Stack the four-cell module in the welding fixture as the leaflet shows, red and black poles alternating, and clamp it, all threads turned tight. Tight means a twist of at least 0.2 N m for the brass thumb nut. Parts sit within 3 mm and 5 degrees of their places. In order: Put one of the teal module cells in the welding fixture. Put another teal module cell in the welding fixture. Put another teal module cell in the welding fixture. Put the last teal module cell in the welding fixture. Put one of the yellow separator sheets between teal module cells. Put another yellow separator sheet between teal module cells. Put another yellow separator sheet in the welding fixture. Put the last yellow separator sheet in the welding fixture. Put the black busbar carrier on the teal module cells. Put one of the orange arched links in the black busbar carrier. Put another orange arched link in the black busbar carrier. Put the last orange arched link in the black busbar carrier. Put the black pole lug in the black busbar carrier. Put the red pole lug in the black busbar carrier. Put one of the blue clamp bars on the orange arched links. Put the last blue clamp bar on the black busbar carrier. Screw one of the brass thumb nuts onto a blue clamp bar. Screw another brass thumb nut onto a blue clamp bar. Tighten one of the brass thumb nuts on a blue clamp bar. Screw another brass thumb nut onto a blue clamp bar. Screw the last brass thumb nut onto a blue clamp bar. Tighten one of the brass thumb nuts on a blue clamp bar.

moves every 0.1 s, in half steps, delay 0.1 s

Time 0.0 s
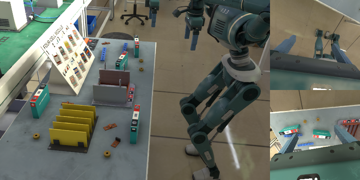C535 R533633606500600500506500400110e564588673 L571626527500600500495500600110e627569478

hold
B500501500
B501503501
B502507501
B504510501
B505514502
B506517503
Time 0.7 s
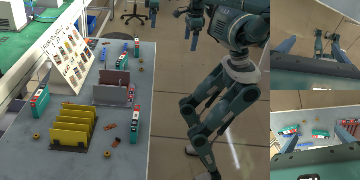C535 R533633603500600500506500400110e563588670 L570626525500600499495500600110e626569475

B507520503
B508523504
B509526504
B510528504
B510531505
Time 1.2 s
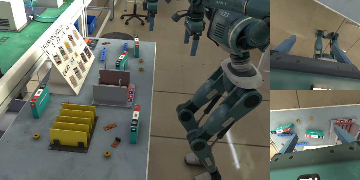C535 R529633590500600500507500400110e559588658 L568626512500600499494501600110e624569464

B511533506
B512535506
B513536505
B513537505
B513539506
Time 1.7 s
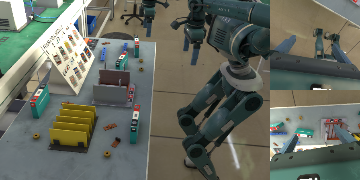C535 R524633570500600500509500400110e553588638 L564626493500600500492500600110e622569445

B513540507
B514540507
B514540506
B514540506
B513540506
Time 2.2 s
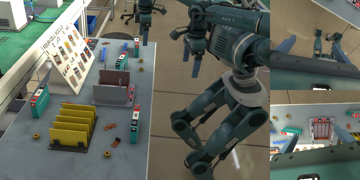C535 R519633548500600500511500401110e546588615 L561626472500600500490500599110e619569423

B513540506
B513539506
B513537506
B512535506
B512534505
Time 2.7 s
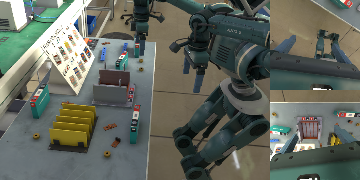C535 R514633522500600501514501401110e540588591 L558626446500600500487500599110e617569402

B511532505
B510529505
B509526504
B508524504
B507522503
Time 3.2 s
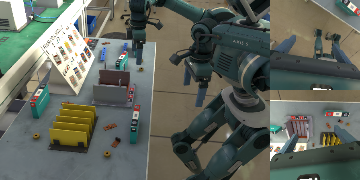C535 R511633503500600501515501401110e535588573 L556626428500600500485500599110e616569384

B506519503
B505515502
B504511502
B503508501
B502505501
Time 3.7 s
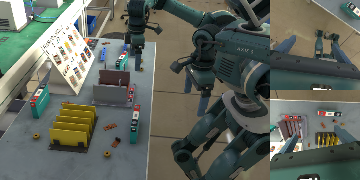C535 R509633492500600501516501401110e533588562 L555626418500600500484500599110e616569375

hold
hold
hold
hold
hold
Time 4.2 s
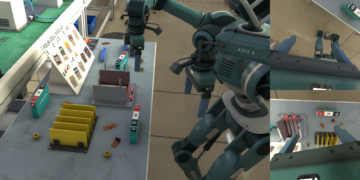C535 R509633491500600500517500401110e533588561 L555626417500600500484500599110e616569373

R501504524500506500460
R502510551500514500460
R502516585500524500460
R502520606500532500460
R504524623500536500460
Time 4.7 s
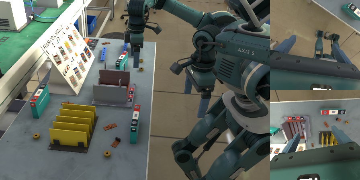C535 R509635500500600500507500400091e534590570 L555626416500600500484500599110e616569373

R506524627500536500464e551520608
R504524629500536500500e559522601
R503522628500536500500e564526592
R504524626501536498500e566532584
R504524626501536498500e569534576
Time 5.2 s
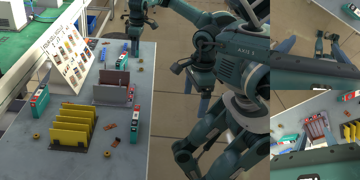C535 R511642533500600500474499403047e548596598 L555626416500600500484500599110e616569373

R506524627501536498500e573536569
R504526629500536500500e575538560
R504524629502536501500e574538552
R504524629503536500500e569538542
R506524627501536498500e564532533
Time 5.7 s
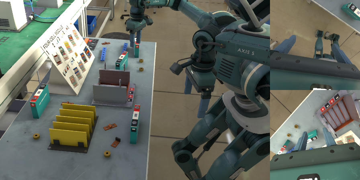C535 R512648567500600499444499417046e567606616 L555626417500600500484500599110e616569373

R504524626500536500500
R504524629500536500500
R506524627503536500500
R504524626503536500500
R504524626500536500500
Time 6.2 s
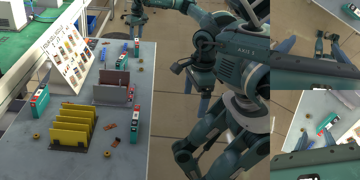C535 R513655601500600500420500440046e583614623 L555626417500600500484500599110e616569373

R504524626500536500500
R506524627502536501500
R504524626502536501500
R504524623502536501500
R502526616502534501500
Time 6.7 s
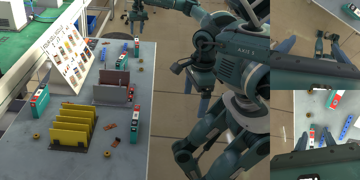C535 R514661634500600499405500470046e588616624 L555626416500600500484500599110e616569373

R501528602502530501500
R500536581503524500500
R498540558503516500500
R496538533502508501500
R495532512
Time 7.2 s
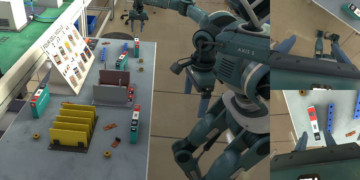C535 R515670659500600500400500494046e580615622 L555626417500600500484500599110e616569373

R497518500500502500500
R498506499
hold
hold
R503516497500498500500
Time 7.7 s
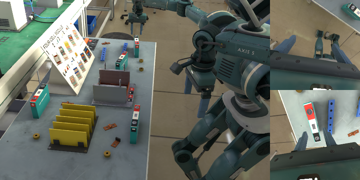C535 R515674661500600500400500496046e578616621 L555626416500600500484500599110e616569373

R505534494502496501500
R504542495
R503540497
R501532498
R500524500500500500460
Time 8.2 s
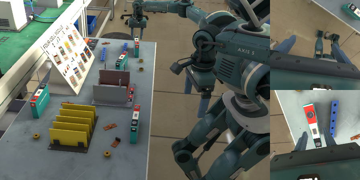C535 R516683660500600501400500494046e580617622 L555626417500600500484500599110e616569373

R500512500499500502460
R500504500500500500460
hold
hold
hold
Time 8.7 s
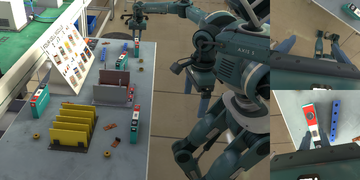C535 R516685660500600500400500495027e579617622 L555626417500600500484500599110e616569373

R500494500
R500472500
R500446497
R499422486499496502500
R499410467499490502500
R498418431499478502500
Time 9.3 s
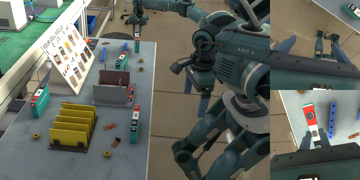C535 R516674658500600500400500492027e581616622 L555626417500600499484501599110e616569373

R498434397500468500500
R498448378500464500500
R494456373500462500500
R491460370500460500500
R488460370499460502500
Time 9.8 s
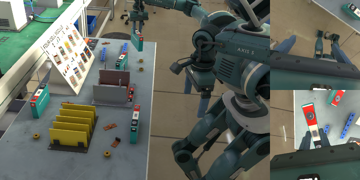C535 R515660630500600501407500463027e589616624 L555626417500600499484501599110e616569373

R486460371497460500500
R480460371498460499500
R474460372500460500500
R470460371500460500500e435476477
R469460372499460502500e426468470
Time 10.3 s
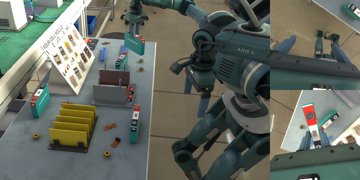C535 R510651597500600500426500433027e581614622 L555626417500600499484501599110e616569373

R463460376499460502500e420468462
R458460379500460500500e415470452
R454460381500460500500e412468443
R450460382500462500500e416462432
R447460385500462500500
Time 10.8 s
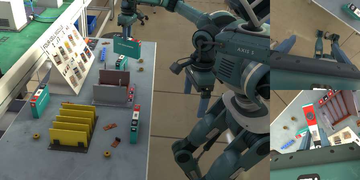C535 R501643568500600500452500412027e559606611 L555626417500600499484501599110e616569373

R444460383499462502500
R446468387499462502500
R453488403499468502500
R462512427500474500500
R476550460500486500500
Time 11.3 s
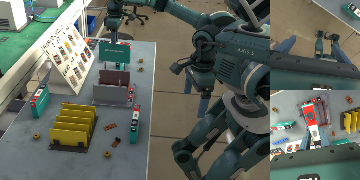C535 R486636537500600500486500401027e540599588 L555626416500600499484501599110e616569374

R492584485
R499606502500500500500
R502608504e500540513
R502594501
R502576501
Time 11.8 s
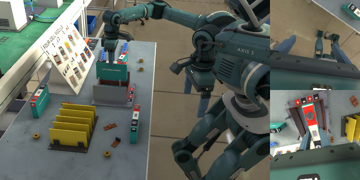C535 R484661533500600499490499400027e537608586 L555626417500600499484500599110e616569373

R502552501
R502534501
R500512500
hold
hold
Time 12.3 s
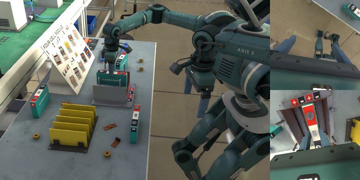C535 R484673534500600500490500400027e536614587 L555626417500600500484500599110e616569373

hold
hold
hold
R503492500
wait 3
R500496500
R499498502502498501500
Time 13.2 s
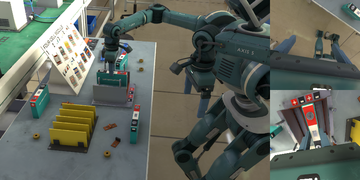C535 R484672534500600499490500400027e537614587 L555626417500600500484500599110e616569373

R499502502
R500504500
R500506500
R500506500
R501506498
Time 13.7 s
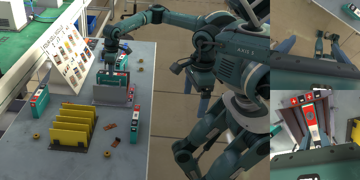C535 R483674534500600500491500400027e536614587 L555626417500600500484500599110e616569373

R501506498
R502506501
R502506501
R500504500
R501504498
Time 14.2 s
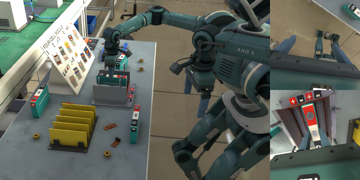C535 R484678534500600500491500400027e536616587 L555626417500600499484500599110e616569373

R500506500
R502506501
R500506500
R501506498
R501504498
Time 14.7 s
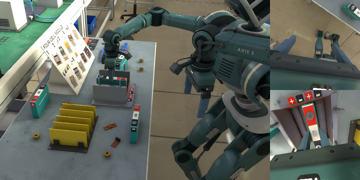C535 R483681534500600500491500400027e536617586 L555626417500600500484500599110e616569373

hold
R500494500
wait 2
R500498500500500500511
hold
R503498500
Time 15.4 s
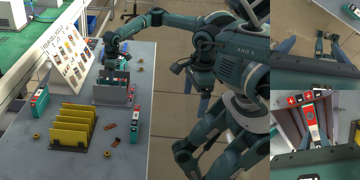C535 R483682534500600500491500400028e536618586 L555626417500600500484500599110e616569373

R503502500500500500500
R502494501
R502472501
R500442500500500500508
R500414500
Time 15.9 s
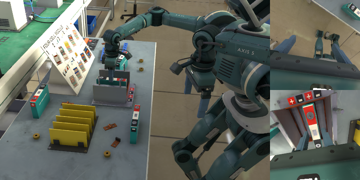C535 R484679534499600500491500400038e536616587 L555626417500600500484500599110e616569373

R505400491500506500500
R516410472500520500500e496454486
R528430445500538500500
R540456418498556499500
R546476401498570499500
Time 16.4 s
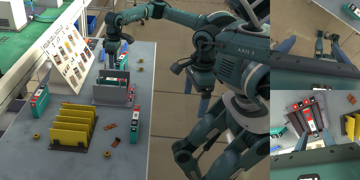C535 R486659530499600500481500402046e536606584 L555626417500600500484500599110e616569373

R551490392500576497500
R551498392501576498500
R553500393500576500500
R553500393498578499500
R553500393498578499500
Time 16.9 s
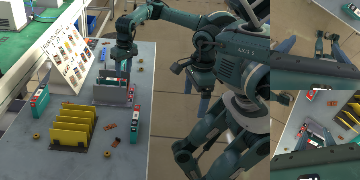C535 R500654501499600501422500438046e530603568 L555626416500600499484501599110e616569373

R552504395498576499500e490482416
R549512398500572500500
R542526412499564502500
R531548438499546502500
R517562464498526499500
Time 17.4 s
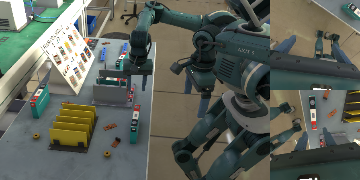C535 R513657474500600501400500499046e528600547 L555626416500600499484500599110e616569373

R506568487498512499500
R500564497
R500548500
R500532500
hold
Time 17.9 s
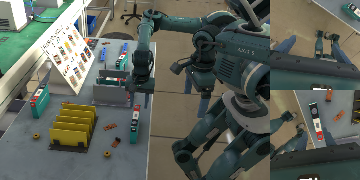C535 R515672469500600500401500512046e527608542 L555626417500600500484500599110e616569373

hold
hold
R492516501
R483532502
R486540501500498500500
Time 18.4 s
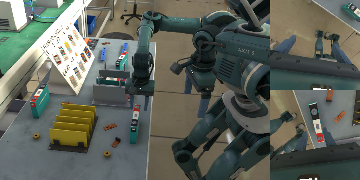C535 R514675470500600500401500511046e527609542 L555626416500600500484500599110e616569373

R493538499
R497532500
R500526500499500502460
R500512500499500502460
R500504500500500500460
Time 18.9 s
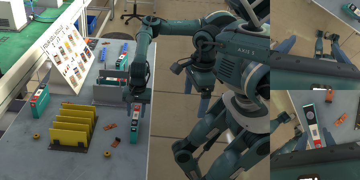C535 R512684470500600500401500510045e526614542 L555626416500600500484500599110e616569373

R500500500500500500464
R500500500
hold
R500496500
R500474500
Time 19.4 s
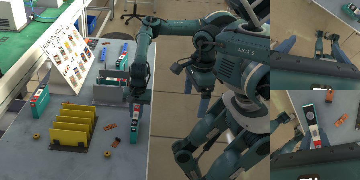C535 R512685470499600500401499510027e526614542 L555626416500600500484500599110e616569373

R500444500
R498404499
R500374500500500500500
R500360500498502499500
R499362507498504499500
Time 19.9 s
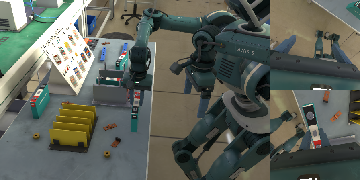C535 R512664470500600500401500510027e527606543 L555626416500600500484500599110e616569373

R491374529500516500500
R481388557500532500500
R471414588499548502500e515456572
R464442608499558502500e518468591
R460468620500564500500e520484595
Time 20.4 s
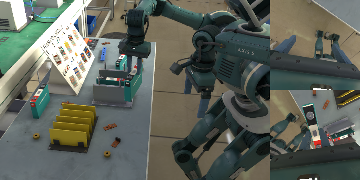C535 R508637484500600500407500537027e530592552 L555626416500600500484500599110e616569373

R460484623501568498500e523498595
R459492624501568498500e527502590
R459492624500568500500e529504584
R459494624500568500500e531508578
R460494623500568500500e532508568
